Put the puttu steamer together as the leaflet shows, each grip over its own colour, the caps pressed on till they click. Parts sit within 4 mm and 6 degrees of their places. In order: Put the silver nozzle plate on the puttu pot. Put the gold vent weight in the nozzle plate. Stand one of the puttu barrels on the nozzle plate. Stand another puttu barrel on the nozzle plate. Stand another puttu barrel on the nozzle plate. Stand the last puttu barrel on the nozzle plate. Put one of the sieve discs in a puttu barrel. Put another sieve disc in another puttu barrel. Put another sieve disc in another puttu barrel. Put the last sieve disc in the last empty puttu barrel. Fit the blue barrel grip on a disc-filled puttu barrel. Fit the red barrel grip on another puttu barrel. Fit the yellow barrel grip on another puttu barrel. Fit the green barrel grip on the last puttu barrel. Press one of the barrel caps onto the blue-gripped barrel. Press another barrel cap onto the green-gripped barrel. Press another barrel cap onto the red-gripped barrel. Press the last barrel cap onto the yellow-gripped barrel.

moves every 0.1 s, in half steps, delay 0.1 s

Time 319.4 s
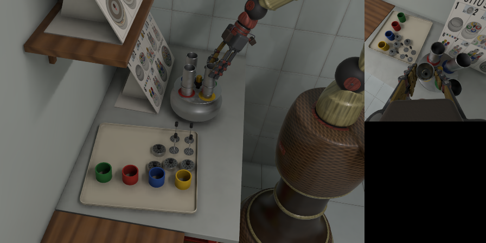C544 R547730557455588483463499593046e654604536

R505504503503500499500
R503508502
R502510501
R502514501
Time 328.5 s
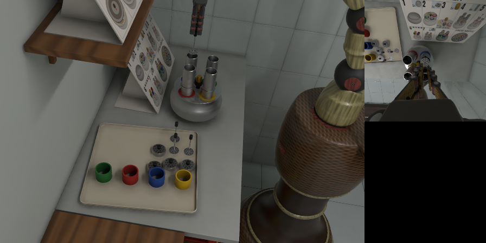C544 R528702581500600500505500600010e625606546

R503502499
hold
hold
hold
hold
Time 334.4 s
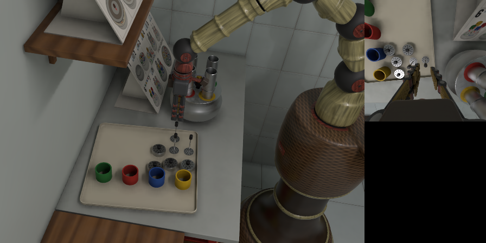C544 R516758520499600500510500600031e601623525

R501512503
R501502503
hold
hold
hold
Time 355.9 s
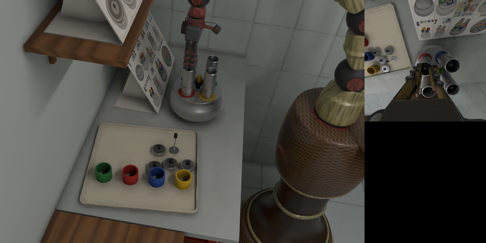C544 R525726559500600500521500598021e619610540

R492476445
R491490435
R490508430500498500510
R488534424
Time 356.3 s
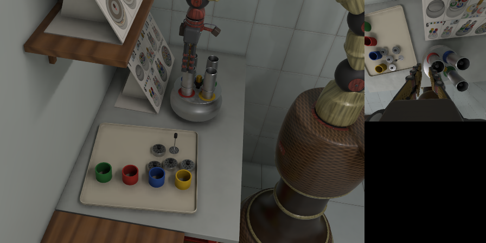C544 R523723547499600500520500598021e619609536

R487552421498496499500
R487566421
R489570422499496502500
R491574423499496502500
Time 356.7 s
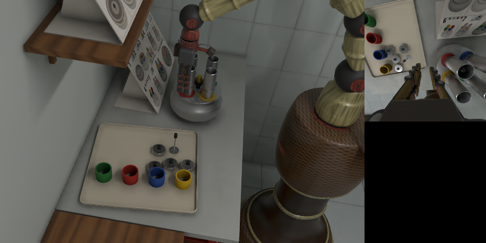C544 R519735531500600500518500598029e613613531

R491572423499496502500
R489570427499496502500
R490566432
R492556445
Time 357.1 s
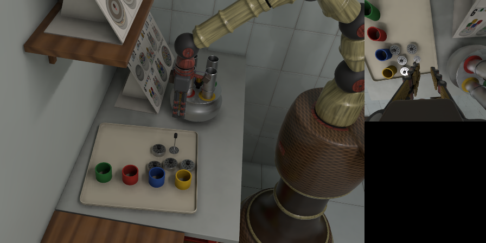C544 R517749516500600500515500599031e605620524

R494544458499498502500
R498530471
R500518484
R500508496
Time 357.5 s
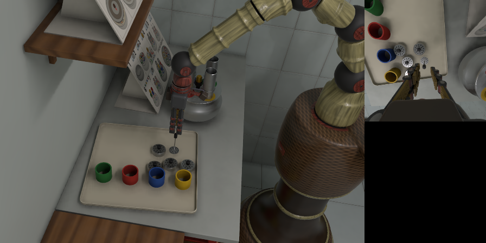C544 R516760506500600501514500599031e599626519

R502502501
hold
hold
hold
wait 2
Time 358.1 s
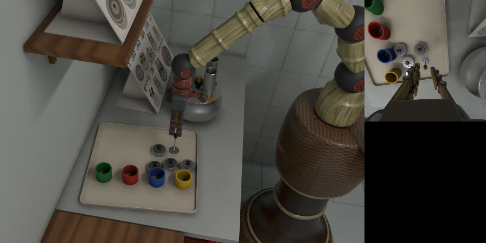C544 R516761505499600500514500599031e599627518

R501496505
hold
hold
hold
R501504503500500500492
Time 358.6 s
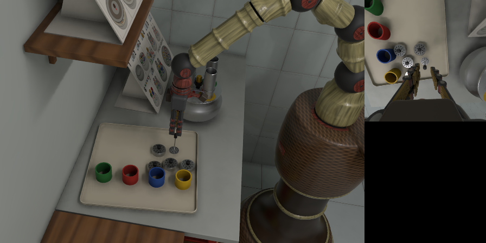C544 R516761506499600500514500599031e599626518

R501512503
R502518504
R501520503497502501500
R501518503
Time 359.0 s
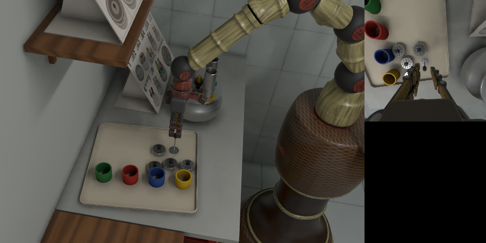C544 R515764506499600500514500599029e598628518

R503512502500500500491
R503504502
hold
hold
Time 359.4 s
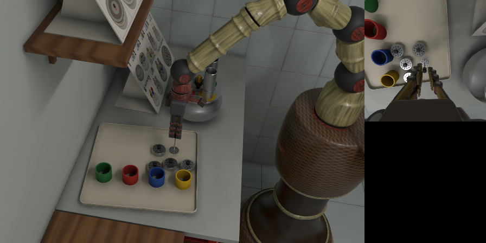C544 R516767506500600500515500599017e596629518

R501498503499500502483
hold
hold
hold
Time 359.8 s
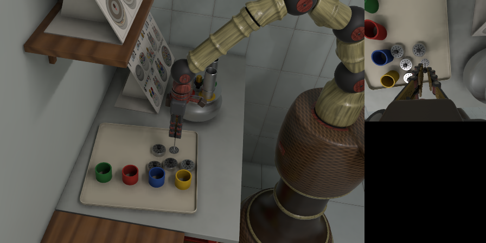C544 R515767506499600499515501599012e596629518

hold
hold
hold
hold
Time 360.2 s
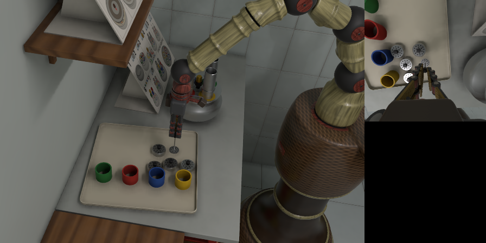C544 R515767506499600499515501599010e596629518

R503482502
R504466505501500498500
R510448515
R518438529
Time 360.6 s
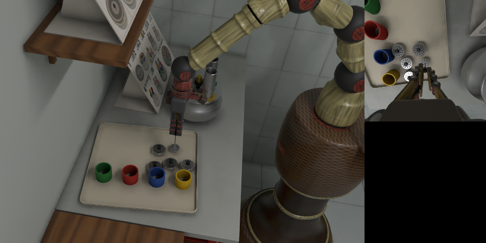C544 R516764506499600500515500599010e598628519

R526422543500502500500
R530412552
R534408554500502500500
R534408554501504498500
